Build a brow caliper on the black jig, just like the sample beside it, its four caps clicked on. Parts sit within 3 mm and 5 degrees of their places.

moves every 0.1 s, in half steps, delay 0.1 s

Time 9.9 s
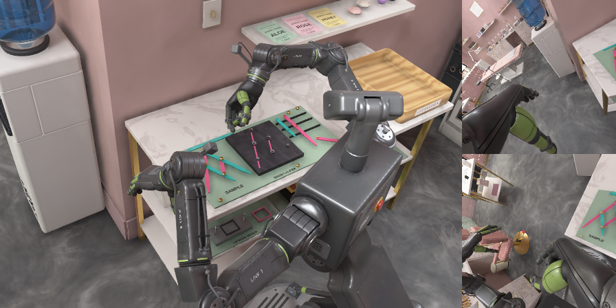C544 R519715507496506400445583507012t515528624i516566625m506544574r490540566l479539559e597717592 L471734451500600500578500438096t515512623i521394624m504394625r487393622l472396602e503728374

R499420550390534459500e552568531
R489424577389536455500e554564526
R481440605389536449500e561564522
R477460631387538445500e565560516
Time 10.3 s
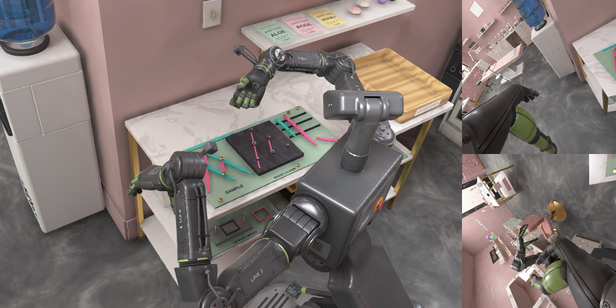C544 R515697523461440430468580449012t515528624i516566625m506544574r490540566l479539559e609731598 L471734451500600500578500438096t515512623i521394624m504394625r487393622l472396602e503728374

R476488651386538442500e569556511
R479520663386538440500e574550507
R485554665390538439500
R498584660392536439500
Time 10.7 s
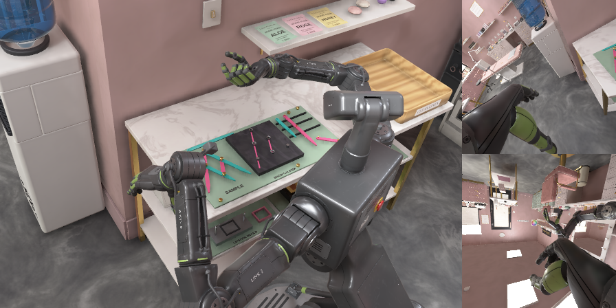C544 R508701560421439504473530409012t515528624i516566625m506544574r490540566l479539559e624741599 L471734451500600500578500438096t515512623i521394624m504394625r487393622l472396602e503728374

R511610645394536439500
R526632628398536439500
R543646605402536439500e571518487
R559652582406536442500e565514484
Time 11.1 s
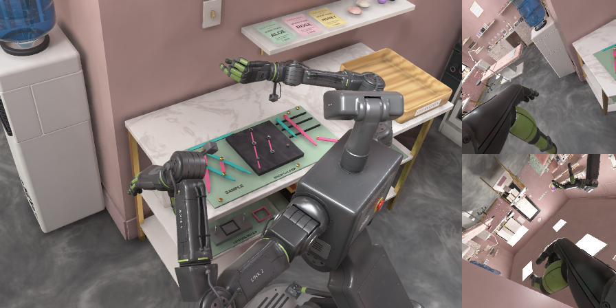C544 R513731590414503552449477417012t515528624i516566625m506544574r490540566l479539559e640746597 L471734451500600500578500438096t515512623i521394624m504394625r487393622l472396602e503728374

R571652555414534442500e559510482
R580644533419534445500
R587634514425532447500
R590618498431530449500
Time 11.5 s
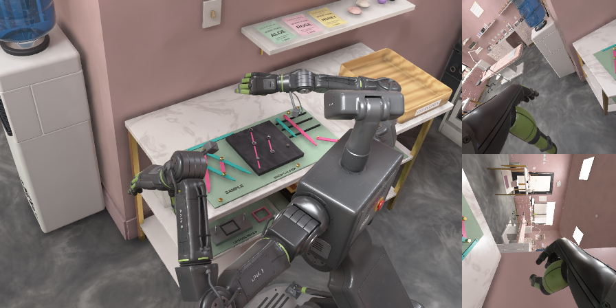C544 R528761598439561551422463449012t515528624i516566625m506544574r490540566l479539559e649747594 L471734451500600500578500438096t515512623i521394624m504394625r487393622l472396602e503728374

R589600484439528452500e537492484
R588586474447526456500e533492484
R582568469452522461500e531492484
R574552471460520465500
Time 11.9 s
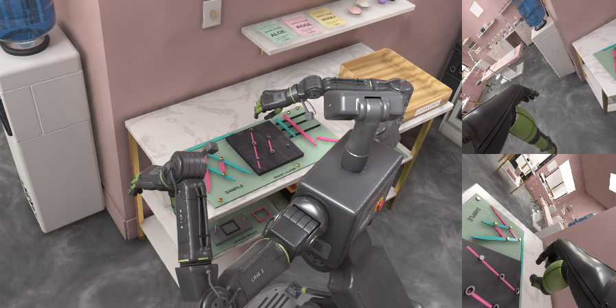C544 R551785592477595522403480483012t515528624i516566625m506544574r490540566l479539559e660744589 L471734451500600500578500438096t515512623i521394624m504394625r487393622l472396602e503728374

R562542472468516470500
R552530473474512474500
R539520479479510481500
R527512488487506487500
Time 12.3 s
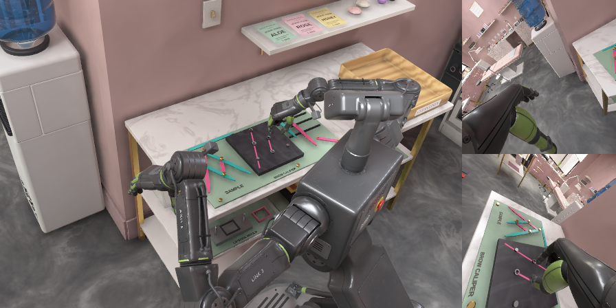C544 R563793586497600503400497496012t515528624i516566625m506544574r490540566l479539559e664742587 L471734451500600500578500438096t515512623i521394624m504394625r487393622l472396602e503728374

R512506493492502493500
hold
hold
hold
hold
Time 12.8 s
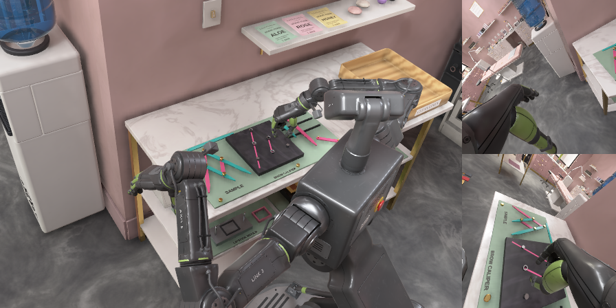C544 R565794585500600500400500497012t515528624i516566625m506544574r490540566l479539559e665742587 L471734451500600500578500438096t515512623i521394624m504394625r487393622l472396602e503728374

hold
R498500500
R496500500
hold
R500498500
hold
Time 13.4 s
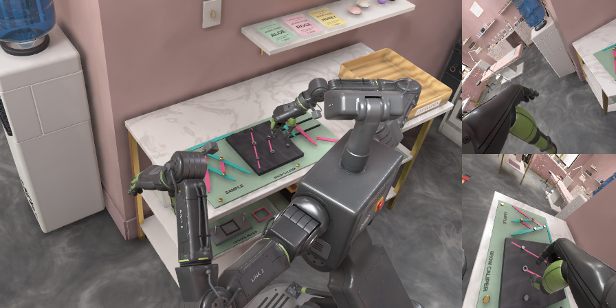C544 R565794585500600500400500497012t515528624i516566625m506544574r490540566l479539559e664742587 L471734451500600500578500438096t515512623i521394624m504394625r487393622l472396602e503728374

R504498502
R511502517
R522508533500496498500
R533514550500486498500
R542516563500474500500
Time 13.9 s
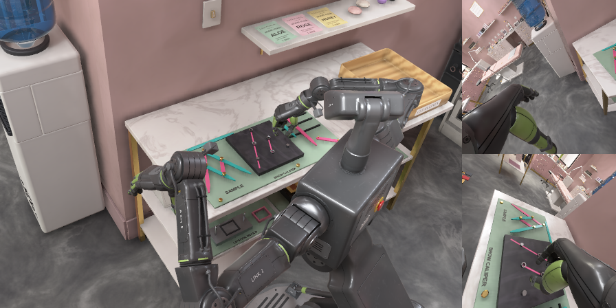C544 R568795589500600500400500494012t515528624i516566625m506544574r490540566l479539559e667740586 L471734451500600500578500438096t515512623i521394624m504394625r487393622l472396602e503728374

R545516571500468500500
R545516573502466500500
R545518571502464500500
R545518571500464500500
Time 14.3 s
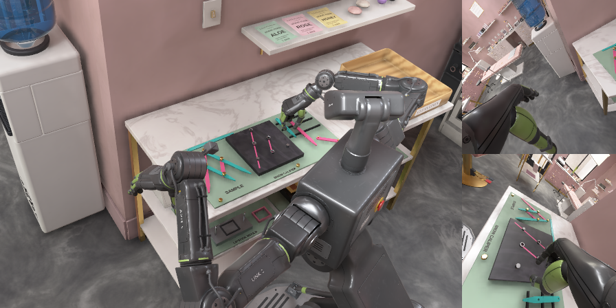C544 R577799605500600500404500472012t515528624i516566625m506544574r490540566l479539559e667740586 L472734451499600500578500438096t515512623i521394624m504394625r487393622l472396602e503728374

R544518569500466500500
R540516565502468500500
R535512552502476498500
R524506536500484498500
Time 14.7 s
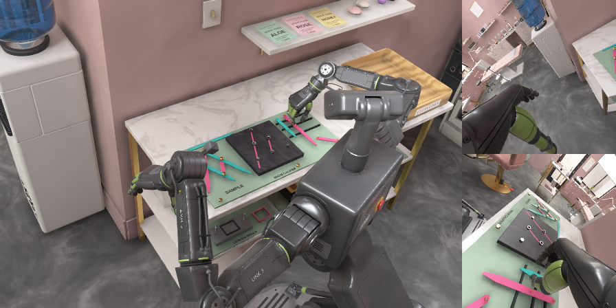C544 R586803619500600500414500450012t515528624i516566625m506544574r490540566l479539559e662745588 L472734451499600500578500438096t515512623i521394624m504394625r487393622l472396602e503728374

R515504521
R507502511502498500500
hold
hold
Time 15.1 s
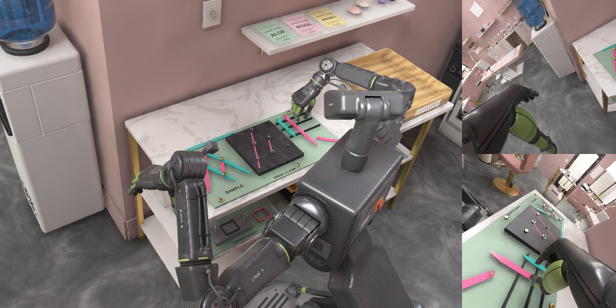C544 R589804623500600500416500445012t515528624i516566625m506544574r490540566l479539559e661746589 L472734451500600500578500438096t515512623i521394624m504394625r487393622l472396602e503728374

R500498500
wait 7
R500498498
hold
hold
R500500498
R500510500
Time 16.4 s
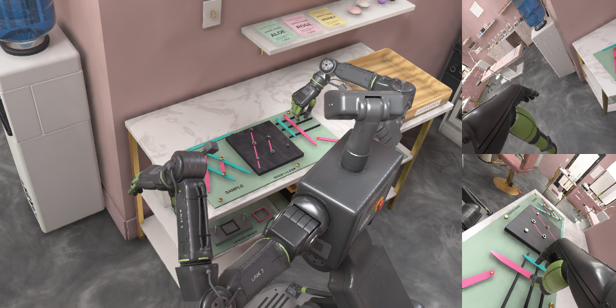C544 R589804623500600501416500445012t515528624i516566625m506544574r490540566l479539559e661746589 L472734451499600500578500438096t515512623i521394624m504394625r487393622l472396602e503728374

R500522500
R500530502
R500530502
R500522502498500500500
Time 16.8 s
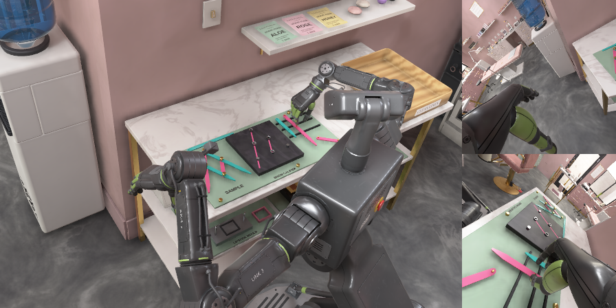C544 R589810624500600500416500445012t515528624i516566625m506544574r490540566l479539559e660747589 L472734451500600500578500438096t515512623i521394624m504394625r487393622l472396602e503728374

R498512500
hold
hold
hold
hold
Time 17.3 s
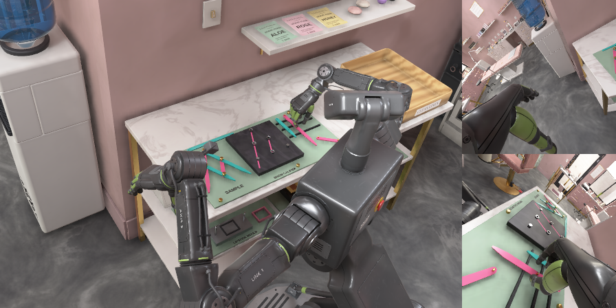C544 R589812624500600500416500445012t515528624i516566625m506544574r490540566l479539559e659748590 L472734451500600500578500438096t515512623i521394624m504394625r487393622l472396602e503728374

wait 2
R500500502
R502504502
R502508502
R500510500
R500510500
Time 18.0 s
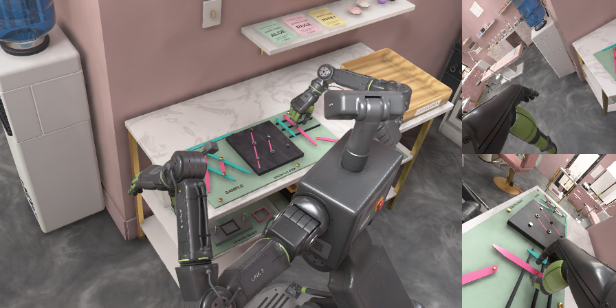C544 R589813624500600500416500445012t515528624i516566625m506544574r490540566l479539559e659749590 L472734451500600500578500438096t515512623i521394624m504394625r487393622l472396602e503728374

R500510500
R500510498
R500510498
R500510500
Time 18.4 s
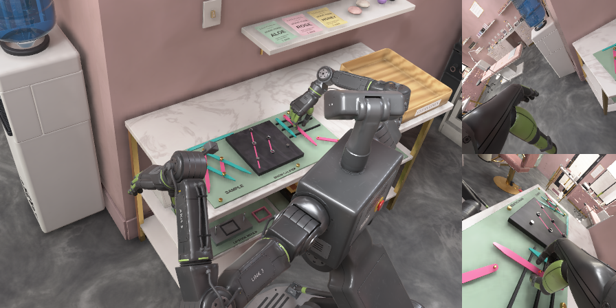C544 R589815624500600500416500445012t515528624i516566625m506544574r490540566l479539559e658750590 L472734451500600500578500438096t515512623i521394624m504394625r487393622l472396602e503728374

R500510500
R500508498
R500506498
R500506500
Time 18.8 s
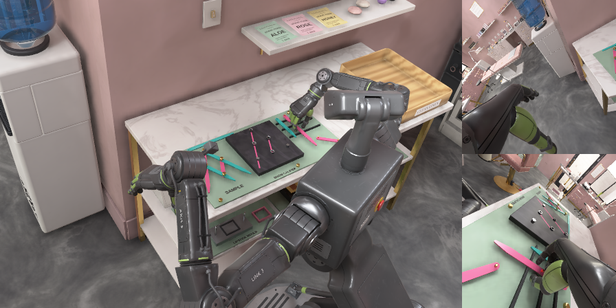C544 R589818624500600500416500445012t515528624i516566625m506544574r490540566l479539559e658751590 L472734451500600500578500438096t515512623i521394624m504394625r487393622l472396602e503728374

R500506500
R500498500
Rt500505499i500496499
Rt501509498i501492498m500500497r500500497l500500498
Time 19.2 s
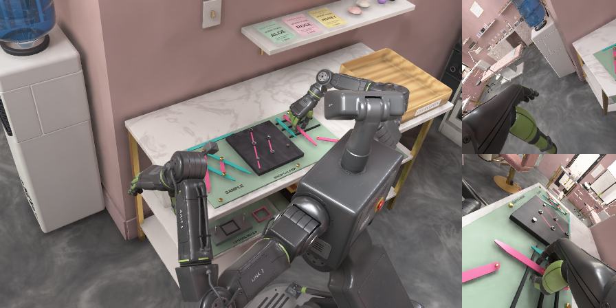C544 R589818624500600499416500445011t515528624i516565625m506544574r490540566l479539559e658751590 L472734451500600500578500438096t515512623i521394624m504394625r487393622l472396602e503728374

Rt501512497i501489497l501500497
Rm500500497r500500497
Rm500500497r500500497l501501498
Rt500505499i501495499m500500497r500500497l500500498
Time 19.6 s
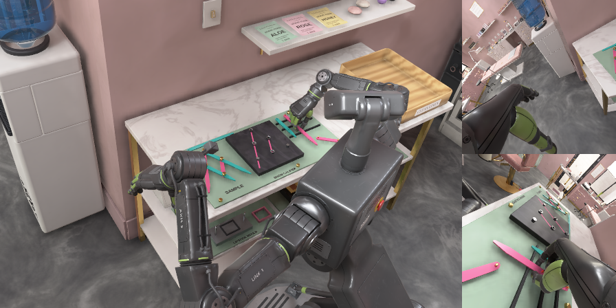C544 R589818624500600500416500445002t516534623i516560624m506544571r490540563l479539556e658751590 L472734451500600500578500438096t515512623i521394624m504394625r487393622l472396602e503728374

Rt500503500i500497500m500500497l500500498
Rt500504499i500496499m500500497r500500497l500500498
Rt500505499i500495499m500500497l500501498
Rt500507498i501493498m500500497r500501497l500501498
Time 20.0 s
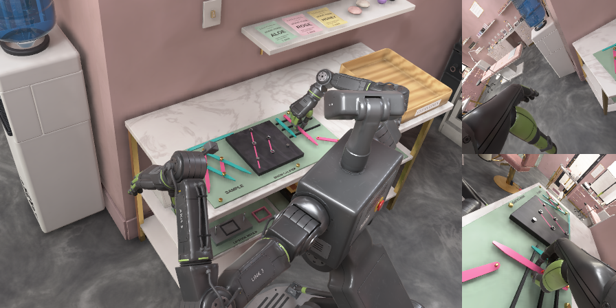C544 R589818624500600500416500445003t515534623i516560624m506544567r490540559l479540554e658751590 L472734451500600500578500438096t515512623i521394624m504394625r487393622l472396602e503728374

Rm500500497l500501498
Rt501508498i501493498
Rm500501498r500501499l500501499
hold
Ri501492498r499502499
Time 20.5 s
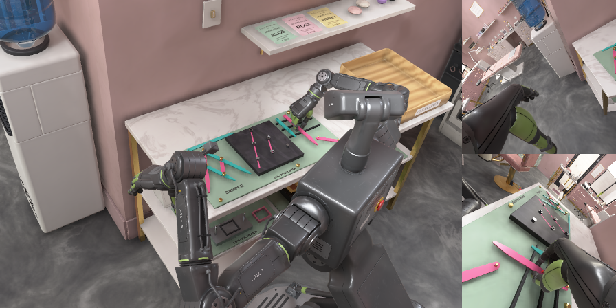C544 R589818624500600500416500445002t515535623i516559624m506545563r490542556l478542551e658751590 L472734451500600500578500438096t515512623i521394624m504394625r487393622l472396602e503728374

hold
hold
R500496498
R500490498
R500478500
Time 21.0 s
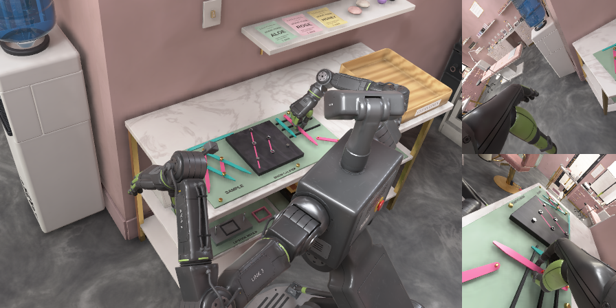C544 R589817624500600500416500445002t515535623i516559625m506545563r490542556l478542551e658750590 L472734451500600500578500438096t515512623i521394624m504394625r487393622l472396602e503728374

R498466498
R492448493500504500500
R483434487502510500500
R458442469502516500500
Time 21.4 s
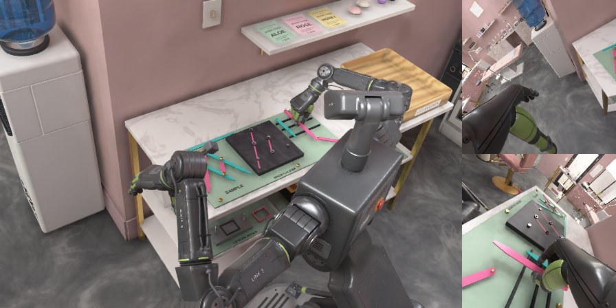C544 R588807623500600500414500448002t515535623i516559625m506545563r490542556l478542551e660747589 L472734451500600500578500438096t515512623i521394624m504394625r487393622l472396602e503728374

R435464450500520500500
R422484441500522500500
R418494440502522500500
R418498440502522502500
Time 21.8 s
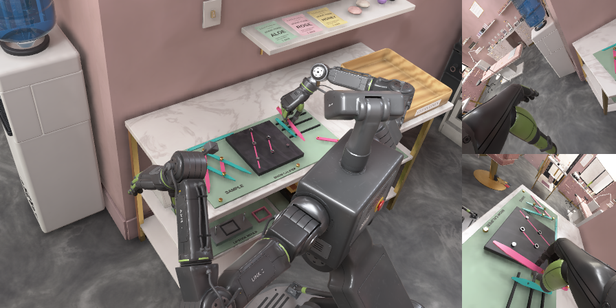C544 R572803612501600501408501462002t515535623i516559625m506545563r490542556l478542551e659747590 L472734451500600500578500438096t515512623i521394624m504394625r487393622l472396602e503728374

R418498439500522502500
R418498439500522502500
R418500441500520500500
R422506443500520500500e445524516
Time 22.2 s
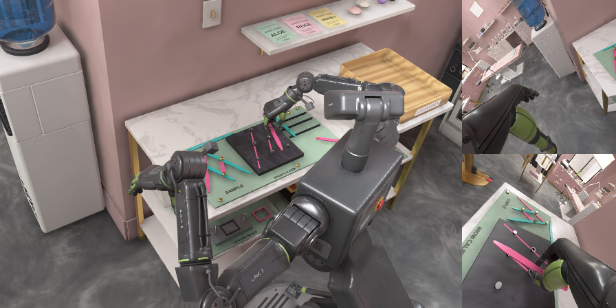C544 R554803599500600502403501477002t515535623i516559625m506545563r490542556l478542551e651753593 L471734451499600500578500438096t515512623i521394624m504394625r487393622l472396602e503728374

R429512447502520500500
R454522465502516502500
R479532483500510502500
R494526494
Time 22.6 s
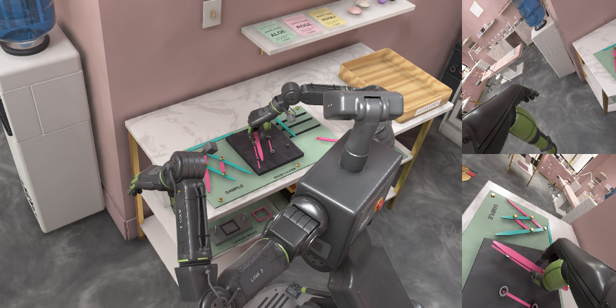C544 R544807591500600503401501487002t515535623i516559625m506545563r490542556l478542551e643757594 L471734451500600500578500438096t515512623i521394624m504394625r487393622l472396602e503728374

R500514498500502500500
R502506500
Rt500508498i501491497
hold
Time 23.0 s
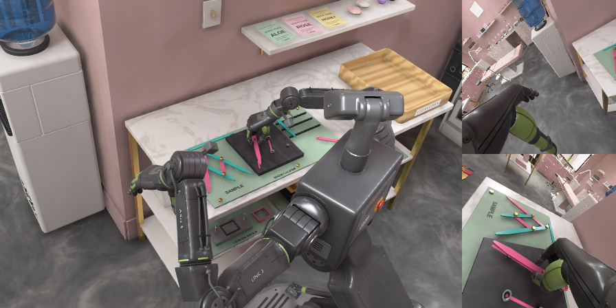C544 R543810590500600502401501489002t515535623i516559625m506545563r490542556l478542551e642758594 L471734451500600500578500438096t515512623i521394624m504394625r487393622l472396602e503728374

hold
hold
hold
R502496502
hold
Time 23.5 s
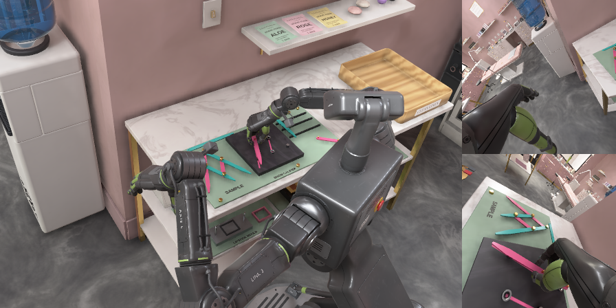C544 R543810590500600502401501488002t515535624i516559625m506545563r490542556l478542551e642758594 L471734451500600500578500438096t515512623i521394624m504394625r487393622l472396602e503728374

R502498500
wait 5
R500500500
R498504502496504500500
R498508502
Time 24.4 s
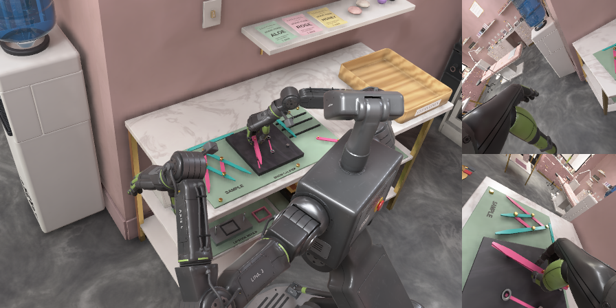C544 R543810591500600501401501490002t515535624i516559625m506545563r490542556l478542551e642759594 L471734451500600500578500438096t515512623i521394624m504394625r487393622l472396602e503728374

R500510500498502500500
R502510500
R502506500
R500504500
